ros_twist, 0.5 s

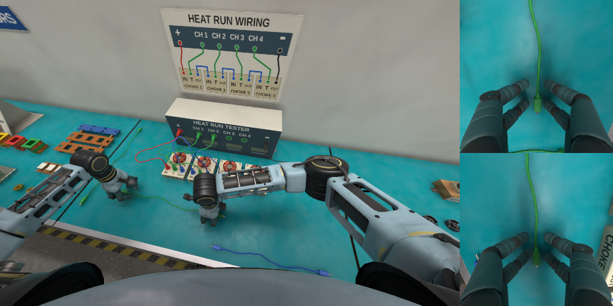R 299 65 21, 0 -1 -100, 97 -24 0, 21, tips 19 -19 131, 19 19 131, -19 19 131, -19 -19 131. L 388 425 20, 0 0 -100, -97 23 0, 22, tips 18 19 131, 19 -19 131, -19 -19 131, -19 19 131. Base. Head 0 53. Camera 127 2 628, 60 0 -80, 0 -100 0

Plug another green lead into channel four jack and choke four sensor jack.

right_twist: {linear: {x: 0.002, y: 0.000, z: -0.003}, angular: {x: 0.01, y: 0.00, z: 0.02}}
right_gripper: {position: 0.000}
right_thumb: {thumb_x: 0.000, thumb_y: 0.014, thumb_z: 0.000}
right_index: {index_x: 0.000, index_y: -0.012, index_z: 0.000}
right_middle: {middle_x: 0.000, middle_y: -0.011, middle_z: 0.000}
right_ring: {ring_x: 0.000, ring_y: 0.013, ring_z: 0.000}
left_twist: {linear: {x: -0.001, y: -0.001, z: -0.004}, angular: {x: 0.00, y: 0.00, z: 0.00}}
left_gripper: {position: 0.000}
left_thumb: {thumb_x: 0.000, thumb_y: -0.014, thumb_z: 0.000}
left_index: {index_x: 0.000, index_y: 0.012, index_z: 0.000}
left_middle: {middle_x: 0.000, middle_y: 0.012, middle_z: 0.000}
left_ring: {ring_x: 0.000, ring_y: -0.013, ring_z: 0.000}
cmd_vel: {linear: {x: 0.000, y: 0.000}, angular: {z: 0.000}}
head: {pan: 0.00, tilt: 0.00}
